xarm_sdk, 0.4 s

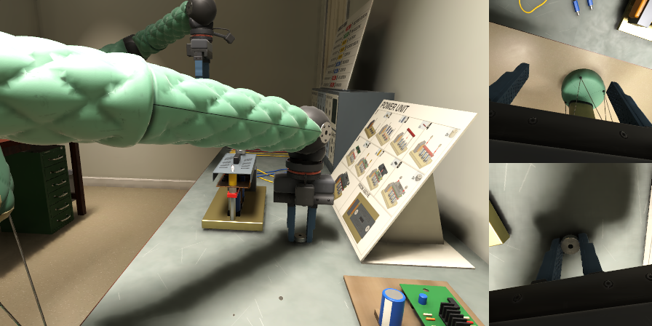R 931 -117 815, 0 0 -100, 100 -5 0, 24. L 672 314 1105, 0 0 -100, 0 -100 0, 110. Camera 841 -711 1107, -4 97 -24, 100 4 1
right.set_servo_cartesian([930.7, -116.7, 815.5, -179.8, 0.3, 87.0])
right.set_gripper_position(186)
left.set_servo_cartesian([671.5, 314.3, 1104.9, 180.0, 0.1, 0.0])
left.set_gripper_position(850)

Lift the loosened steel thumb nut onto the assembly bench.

right.set_servo_cartesian([930.9, -117.0, 814.0, -179.7, 0.2, 87.1])
right.set_gripper_position(279)
left.set_servo_cartesian([671.9, 314.3, 1104.7, 180.0, 0.1, 0.0])
